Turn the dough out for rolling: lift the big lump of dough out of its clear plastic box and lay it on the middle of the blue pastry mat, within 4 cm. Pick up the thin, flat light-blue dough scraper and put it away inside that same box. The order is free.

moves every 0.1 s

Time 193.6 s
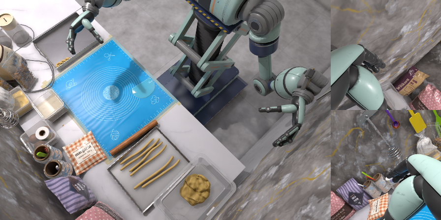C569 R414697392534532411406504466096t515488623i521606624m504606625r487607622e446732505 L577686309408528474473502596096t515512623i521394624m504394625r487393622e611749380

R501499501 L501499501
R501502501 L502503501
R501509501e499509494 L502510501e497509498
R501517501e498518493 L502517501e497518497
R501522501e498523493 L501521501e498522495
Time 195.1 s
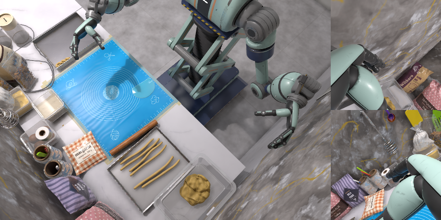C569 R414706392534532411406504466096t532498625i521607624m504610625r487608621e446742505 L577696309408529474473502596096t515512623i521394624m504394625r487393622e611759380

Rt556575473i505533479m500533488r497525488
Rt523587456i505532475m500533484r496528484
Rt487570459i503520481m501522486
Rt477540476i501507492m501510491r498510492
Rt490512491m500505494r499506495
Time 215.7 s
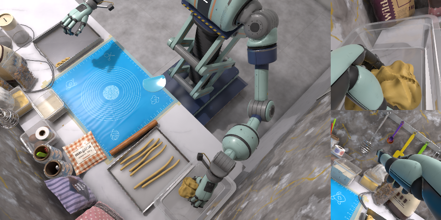C569 R390725428463582457445443439000t564595580i523580605m505584611r486578606e439690546 L520758261470595503526505596063t518493626i521419625m504411625r488409621e596737343

L501495501t499470496i500518498m500510499r500511500
L501484502t499471495i499519497m500512499r500512500
L500472503t500472494i499520497m500513499r500513500
R501499503 L500463504t501471493i500521496m500513498r500505500
L499460507t501471492i500522495m500513497r500505500
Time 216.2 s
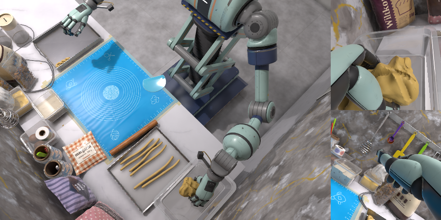C569 R390725428463582458445443439000t564595580i523580605m505584611r486578606e439690546 L520751261471596503526505597044t517482625i520426625m504420625r488418622e596734341

L498459508i500521496m500512498r500505499
L498463508t501477494i499518496m500510498r500504499
L499471506t500483496i499514497m500508499r500503500
L500483504t500489498i500510498
Lt500494500i500507500m500504500
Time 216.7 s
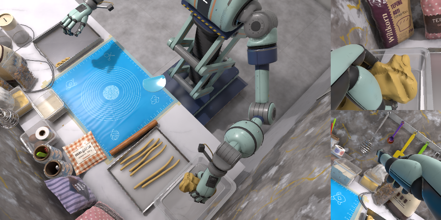C569 R390725428463582457445443439000t564595580i523580605m505584611r486578606e439690546 L518734264471596503526505597030t516477623i521434624m504429625r487421621e594730337

Lt500497500i500506500m500503500
Lt500497500i500505500m500502500r500501500
hold
Lt500493500
Lt500494500i500505499
L499498504t500494500
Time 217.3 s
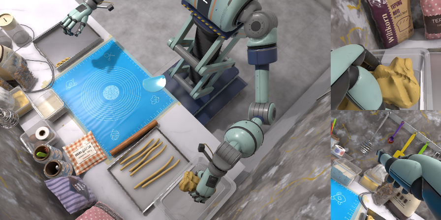C569 R390725428463582457445443439000t564595580i523580605m505584611r486578606e439690546 L518734264470595503526505597041t515486624i521432626m504427626r487421622e594730337

L490498514499502501500m500502499
L481498526498504503500t500494499i500504499
L473498536498505504500
L468498541498506504500t501492499i500505499
L465498543497507504500t501489499i500506499m500504499
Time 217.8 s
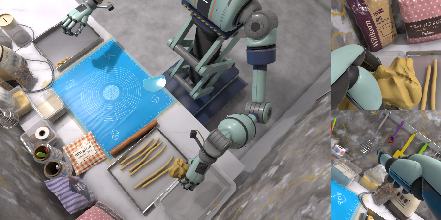C569 R390725428463582458445443439000t564595580i523580605m505584611r486578606e439690546 L507734277466594502532509594043t515487624i521432626m504427625r487421622e591735341

L465499543497507504500t501488499i500507499
L466499543498507505500
L466498543498507505500t500491500i499505499
L465498544497507505500t500493500m500502499
L465499544497507505500t500494500i500504499
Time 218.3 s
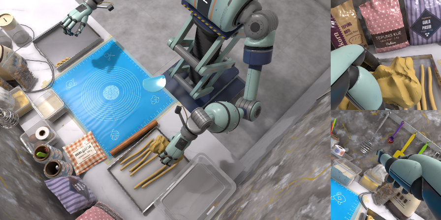C569 R390725428463582458445443439000t564595580i523580605m505584611r486578606e439690546 L488734300458591502542517589040t515486624i521433626m504428625r487421622e583742347

L466500544497507505500m500502500
L466499543497508504500t500494500i500503500
L465499543498507502500m500502500
L464499543500506501500
L464499544501506499500t501494500e465499508
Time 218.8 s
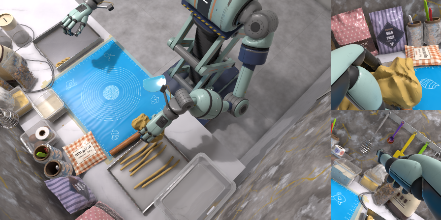C569 R390725428463582458445443439000t564595580i523580605m505584611r486578606e439690546 L469734322454589504552523582043t514488624i521432626m504428626r487421622e571747354

L464499543501506497500
L465500542501505497500
L465500543502505497500t500494500
L464500544502506496500e464488505
L464501543501506496500e470479493
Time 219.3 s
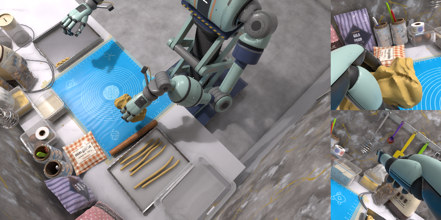C569 R390725428463582457445443439000t564595580i523580605m505584611r486578606e439690546 L450735344459591511561518577043t515488625i521432626m504428626r487421622e553745359

L466504541501506497500e474473486
L468507539502506497500t500493500e473477493
L471511535502505497500e473487507
L473515533501505497500e474495516
L476521530501505498500e479499519
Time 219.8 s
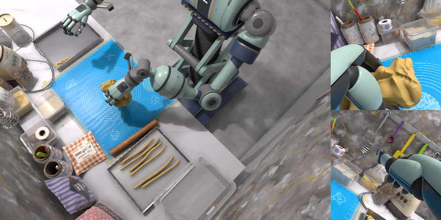C569 R390725428463582457445443439000t564595580i523580605m505584611r486578606e439690546 L433741364467593517569512571043t515488625i521432626m504428626r487421622e540737359

L480524526501504498500e483501518
L484523521501503498500e486500515
L488519516500503498500
L493516511
L497514506500501500500
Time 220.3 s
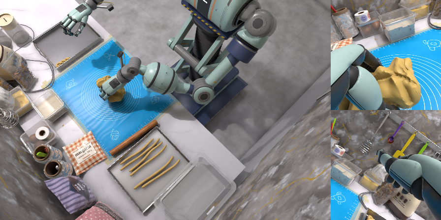C569 R390725428463582457445443439000t564595580i523580605m505584611r486578606e439690546 L424753373471594520574509567043t515488625i521432626m504428626r487421622e535738366

L500514503
L501513502t500495499i500502499m500501499r500499500
L502508501t500505500i500489500m500489500r500490500
Lt500520498i500472499m500475499r500474498
Lt500530495i500460495m500464496r500467495
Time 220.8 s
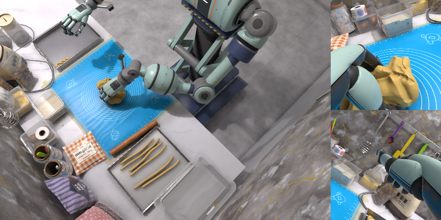C569 R390725428463582457445443439000t564595580i523580605m505584611r486578606e439690546 L424758374470593520574509567059t515491625i521419626m504415626r487409622e536740367

Lt500529493i500468493m500471494
Lt500519493i500480493m500481495r500488496
L501499501i500492496m500492497
Lt500502499i500497499
hold
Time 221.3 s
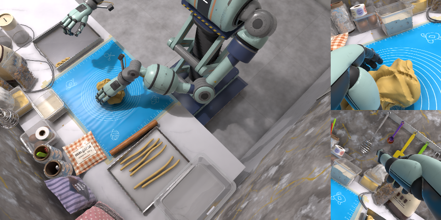C569 R390725428463582457445443439000t564595580i523580605m505584611r486578606e439690546 L424759374471594520574509567096t515522617i521385619m504384620r487384616e536741367

hold
hold
L501497501
L502487502
L504475503t500499501i500504502m500502501r500501501
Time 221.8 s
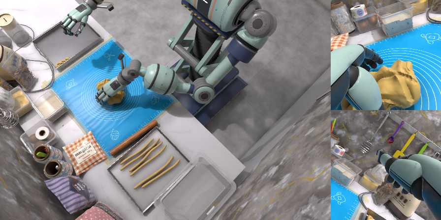C569 R390725428463582457445443439000t564595580i523580605m505584611r486578606e439690546 L424758374471594520574509567096t515521618i521385619m504384620r487384616e536740367

L507468504499501501500t500496503i500507504m500505503r500505503
L512468504498503503500t500492505i500509505m500508505r500508505
L521472504496506507500t500490505i500510504m500510504r500510504e514501485
L529478504494509511500t500490504i500511503m500511503r500511502e528508481
L534486505493510513500t500490502i500510501m500511501r500511501e538512482
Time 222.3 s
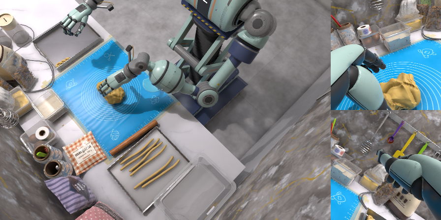C569 R390725428463582457445443439000t564595580i523580605m505584611r486578606e439690546 L432743376463591517577520560096t515511623i521399625m504396625r487396621e542740361

L536491506493511513500t500490501i500509500m500510500r500510500
L538496507493511513500t500494500i500509500m500510500r500510500
L538500507493511513500t500494500i500509500m500510500r500510500
L539502506493511513500t500493500i500510500m500511500r500511500
L539502506493511513500t500490500i500510500m500511500r500511500
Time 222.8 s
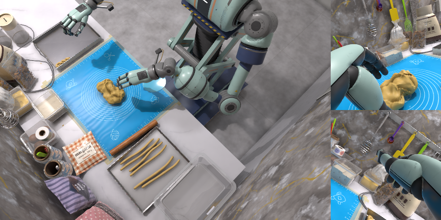C569 R390725428463582457445443439000t564595580i523580605m505584611r486578606e439690546 L449740379447584515580543543073t515500624i521412625m504411625r487411621e568748355

L539502506492511513500t500489500i500510500m500511500r500511500
L539502506493512513500t500489500i500505500m500505500r500505500
L539502506493512513500t500489500i500505500m500505500r500505500
L539503506493511513500t500498500m500502500
L538503506493511513500t500489499i500510499m500506499
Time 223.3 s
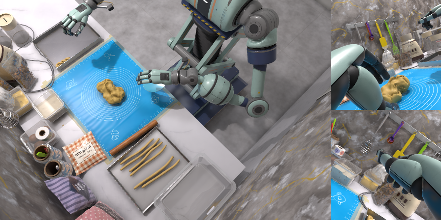C569 R390725428463582457445443439000t564595580i523580605m505584611r486578606e439690546 L470741382430570517572567518044t515483625i521425625m504424625r487424622e598746353

L538503506493511513500t500499500i500501500m500502500
L538502506493511513500t500498500i500501500m500501500
L537504506493511513500i500496500
L534507506493511514500i500498500
L530511505493511513500
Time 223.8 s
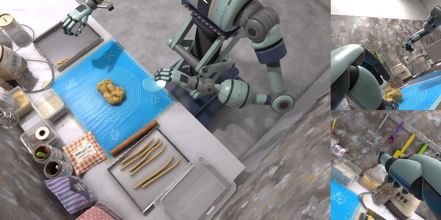C569 R390725428463582457445443439000t564595580i523580605m505584611r486578606e439690546 L487742384420556523557582497039t515480624i521427625m504426625r487425622e622739356

L526517505495509510500
L521522504496506507500
L515527503
L510530502499502501500
L506531502500501500500
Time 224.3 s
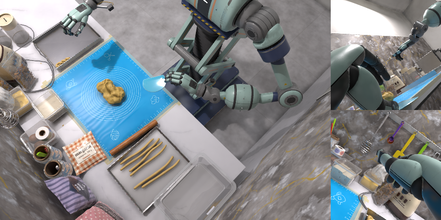C569 R390725428463582457445443439000t564595580i523580605m505584611r486578606e439690546 L498754386416547528544588485039t515480624i521426625m504426625r487425622e629739362

L503528501
L501517501
hold
hold
L501499501
L500499501t500498500i500501500m500502500r500502500
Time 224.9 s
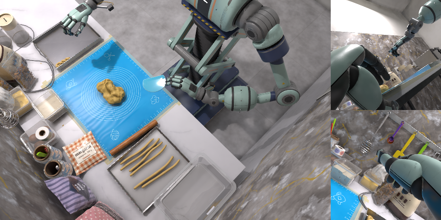C569 R390725428463582457445443439000t564595580i523580605m505584611r486578606e439690546 L499762386416547528544588485039t515480624i521426625m504426625r487425622e628741364

L493499503m500501500r500504500
L486499505t500493499i500503500m500502500r500503500
L482499507t500499500i500501500r500501500
L482500507t500498500i500503500m500503500r500502500
L482499507t500497500i500504500m500505500r500505500
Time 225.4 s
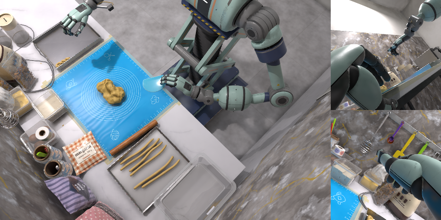C569 R390725428463582457445443439000t564595580i523580605m505584611r486578606e439690546 L491762388416547528544588485033t515477624i521429625m504429625r487429621e622745364

L484499506i500504500
L490499504t500496500i500504500m500505500r500505500
Lt500497500i500504500m500505500r500505500
Lt499497500i500504500m500505500r500505500
Lt499496500i500505500m500505500r500505500
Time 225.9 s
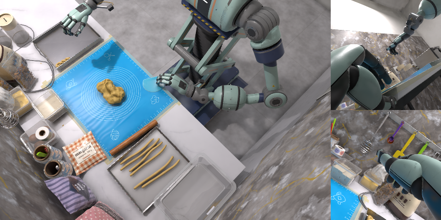C569 R390725428463582457445443439000t564595580i523580605m505584611r486578606e439690546 L487762390416547528544588485020t515471624i521435625m504437625r487437622e618748364

Li500505500m500505500r500505500
Lt500496500i500505500m500505500r500505500
Lt500496500i500505500m500505500r500505500
Lt500496500i500505500m500505500r500505500
Lt500496500i500505500m500503500r500505500
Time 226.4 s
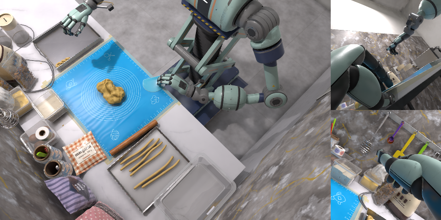C569 R390725428463582457445443439000t564595580i523580605m505584611r486578606e439690546 L487762390416547528544588485007t515465624i521443625m504444626r487445622e618748364

Lt500496500i500505500m500500499r500504500
L501500501t500499500i500502500m500502499r500501500
Lt502487496i499507497m500506498r501503499
L501498501500500499500t503475489i499513493m501509496r501505498
L501491501t504469485i499518491m501511495r501506497
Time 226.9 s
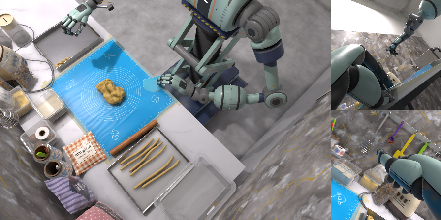C569 R390725428463582457445443439000t564595580i523580605m505584611r486578606e439690546 L487761390416547528544589485001t515461623i521446625m504445626r488446622e618748364

L501483501t503473487r501507497
L502477500t503476489m500511495
L501473497500499498500
L500466492499498495500i500518492m501508496
L499460487498496491500t502476488i500520491m501509496r500502499
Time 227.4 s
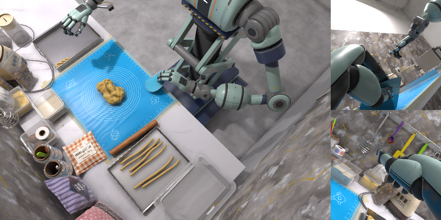C569 R390725428463582457445443439000t564595580i523580605m505584611r486578606e439690546 L487750388418550527548587485000t516457622i519446625m504448625r488451620e618742357

L498458484497496490500
L498461483497496491500t502478489i501522489
L499467485497496492500
L500474489498497494500
L501484494
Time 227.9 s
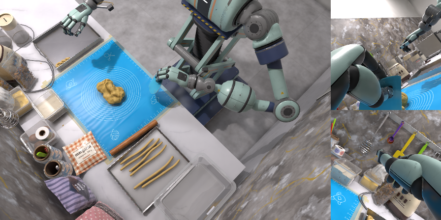C569 R390725428463582457445443439000t564595580i523580605m505584611r486578606e439690546 L486732380425564519562577485000t516457622i520446625m503449625r488451620e615724339

L501494498500500499500
Lt501478489
hold
hold
hold
L502500502t500479490m501508495
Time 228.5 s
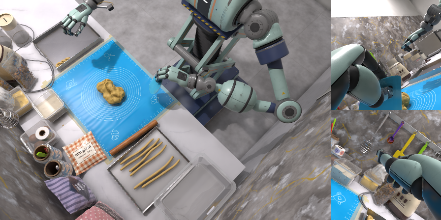C569 R390725428463582457445443439000t564595580i523580605m505584611r486578606e439690546 L486731379426565519563576485000t516457622i520446625m503449625r488451620e615722338

hold
hold
hold
L501500499500499500500
L498501491499497499500
L494503475499493499500
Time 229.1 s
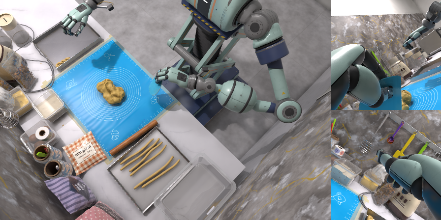C569 R390725428463582457445443439000t564595580i523580605m505584611r486578606e439690546 L485731376426565516564576486000t516457622i520446625m503449625r488451620e615722338

L489503455499489499500
L487503436499484498500
L488499417499479497500
L493496401499475496500t499479490i500522489
L501491388499472496500e491494493
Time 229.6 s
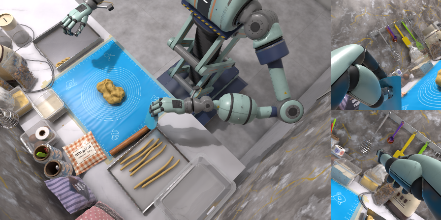C569 R390725428463582457445443439000t564595580i523580605m505584611r486578606e439690546 L479732340428569494569573505000t516457622i520446625m503449625r488451620e614719336

L511486381499470496500e490496494
L523483382500469496500e490494493
L533479387500470496500e489494493
L541479398500472496500e489496494
L545481412501475496500e489497495
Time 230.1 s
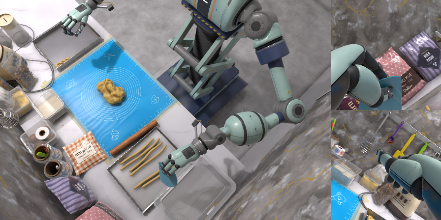C569 R390725428463582457445443439000t564595580i523580605m505584611r486578606e439690546 L494723275448574458561567543000t516457622i520446625m503449625r488451621e614714334

L545484429501478496500e489498495
L539487446501482497500t498480491e488501496
L530492464500487498500e488504497
L518496481500493499500
L508499494
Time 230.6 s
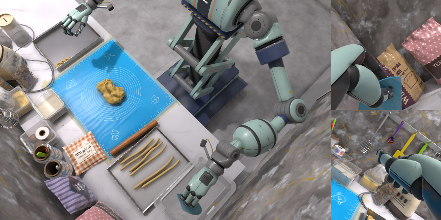C569 R390725428463582457445443439000t564595580i523580605m505584611r486578606e439690546 L509719253461577449552564557000t515457622i520446625m503449625r488451621e614712333

hold
hold
hold
L502501501
L503512498
L503525494499499500500
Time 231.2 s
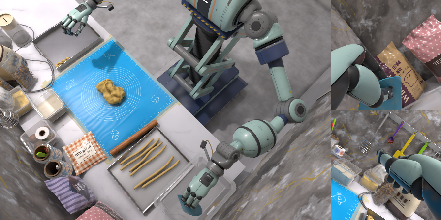C569 R390725428463582457445443439000t564595580i523580605m505584611r486578606e439690546 L510722252461577449552564557000t515457622i520446625m503449625r488451621e614713333

L503534492
L502535491
L503531493
L502525496
L503520498
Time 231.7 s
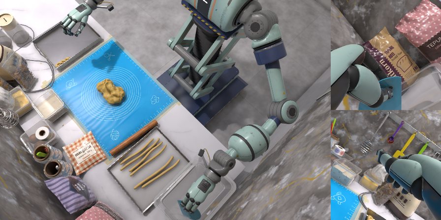C569 R390725428463582457445443439000t564595580i523580605m505584611r486578606e439690546 L510738248462576448551564557000t515457622i520446625m503449625r488451621e610721336

L502517500
L503514502
L502512506t497480491i499523489m502509495r500501500
L503510508
L504509510
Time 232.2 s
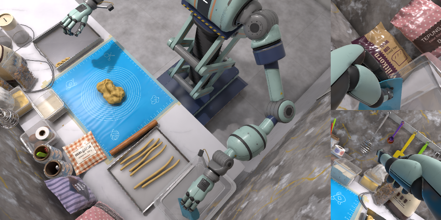C569 R390725428463582457445443439000t564595580i523580605m505584611r486578606e439690546 L511744249462576448551565557000t515459623i521448625m505449625r487449622e610725338

L504508510t497478490i498520490m500508495r501503499
L504508510
L504508510
L504508509t498482493i498514493m500506497r500503499
L503505506t499494498i500505498m500502499r500501500
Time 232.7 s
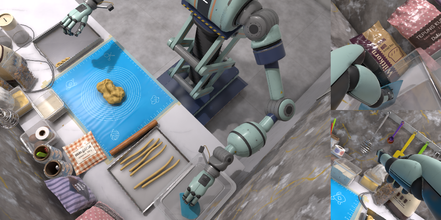C569 R390725428463582457445443439000t564595580i523580605m505584611r486578606e439690546 L512749253462576448551565557000t514460624i518448625m505449625r488450622e612729342

Lt500499500i501500500m500499500r500499500
Lt501500499i502499500r500498500
Lt500500499i501499500m500499500r500498500
Lt500500499m500499500r500498500
Lt500502500i501497500m500497500r500497500
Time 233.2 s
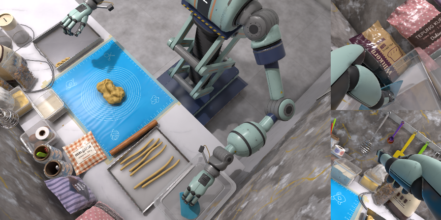C569 R390725428463582457445443439000t564595580i523580605m505584611r486578606e439690546 L512749254462576448551564557001t515462623i522446625m505446625r488447622e612729342

Lt500507500i500491500m500492500r500492500
Lt500511501i500488500m500489500r500487500
Lt500512501i499488500m499487500r500491499
Lt500512500i499489500m499488500r500490500
Lt500512500i500490500m499489500r500489500
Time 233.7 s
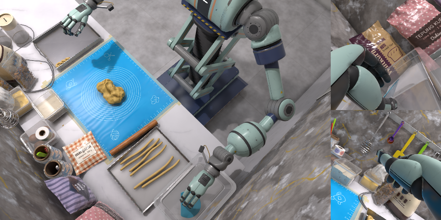C569 R390725428463582457445443439000t564595580i523580605m505584611r486578606e439690546 L512749254462576448551564557034t515478624i521429625m505429625r488432621e612729342

Lt500512500i500489500m499489500r500488501
Lt500511500i500489500m500489500r500488500
Lt500511500i500489500m500489500r500487500
Lt500511500i500489500m500489500r500487500
Lt500511500i500489500m500489500r500487500
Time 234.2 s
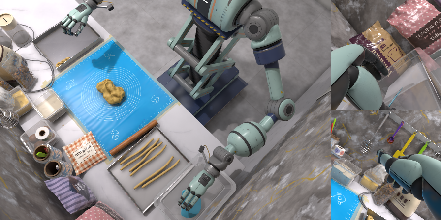C569 R390725428463582457445443439000t564595580i523580605m505584611r486578606e439690546 L512749254462576448551564557066t515494624i521413625m504413625r488414622e612729342

Lt500508500m500492500
Lt500505500
hold
hold
hold
L504492506
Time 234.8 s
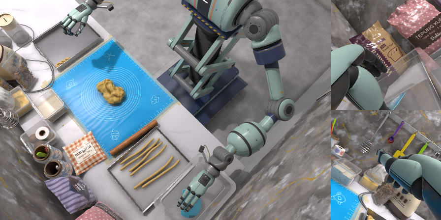C569 R390725428463582457445443439000t564595580i523580605m505584611r486578606e439690546 L512749254462576448551564557082t515503624i521406625m504406625r488405622e612729342

L507483510501500500500
L508470510
L506462508
L501457509t500499500
L495458512e494482487
